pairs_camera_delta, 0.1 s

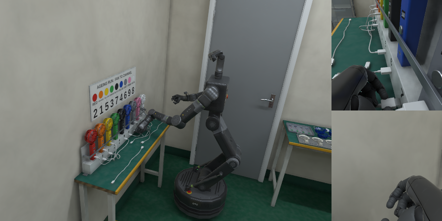R 68 -87 2491, -78 60 14, -39 -66 64, 9, tips 17 30 106, 18 64 108, 7 43 74, -10 41 66, -22 39 59. L -269 186 2113, -64 67 37, 19 -32 93, 4, tips 17 -32 107, 18 -59 109, 7 -44 67, -10 -42 60, -22 -40 54. Base. Camera 1023, 7 -92 -38

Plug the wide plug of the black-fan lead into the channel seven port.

R: grip=+1 thumb thumb_x=+0 thumb_y=+0 thumb_z=+0 index index_x=+0 index_y=+0 index_z=+0 middle middle_x=+0 middle_y=+0 middle_z=+0 ring ring_x=+0 ring_y=+0 ring_z=+0 little little_x=+1 little_y=+0 little_z=+0 | L: position x=-1 y=-2 z=-1 rotation rx=+0.0 ry=+0.0 rz=-0.1 grip=-4 thumb thumb_x=+1 thumb_y=-4 thumb_z=-2 index index_x=+1 index_y=+5 index_z=-2 middle middle_x=+0 middle_y=+0 middle_z=+0 ring ring_x=+0 ring_y=+0 ring_z=+0 little little_x=+0 little_y=+0 little_z=+0 | base forward=+0 left=+0 turn_left=+0.0
